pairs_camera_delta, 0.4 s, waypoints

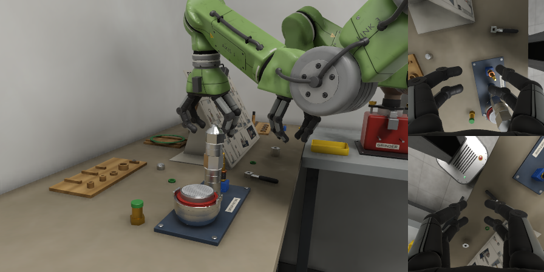R 217 -2 784, -3 97 22, -99 0 -16, 31, tips 18 -23 146, 18 24 147, -18 24 147, -18 -24 147. L 13 -9 733, 5 93 35, 85 15 -51, 58, tips 19 43 145, 18 -31 132, -18 -31 132, -18 31 132. Base. Camera 287, 3 -97 -22

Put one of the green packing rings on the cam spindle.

R: position x=+0 y=+0 z=+0 rotation rx=-0.1 ry=+0.0 rz=+0.0 grip=+1 thumb thumb_x=+0 thumb_y=+0 thumb_z=+0 index index_x=+0 index_y=+0 index_z=+0 middle middle_x=+0 middle_y=+0 middle_z=+0 ring ring_x=+0 ring_y=+0 ring_z=+0 | L: position x=-30 y=+1 z=+17 rotation rx=+0.0 ry=+0.0 rz=+0.3 grip=-25 thumb thumb_x=+0 thumb_y=-16 thumb_z=-14 index index_x=+0 index_y=+10 index_z=-2 middle middle_x=+0 middle_y=+9 middle_z=-2 ring ring_x=+0 ring_y=-9 ring_z=-2 | base forward=+0 left=+0 turn_left=+0.0
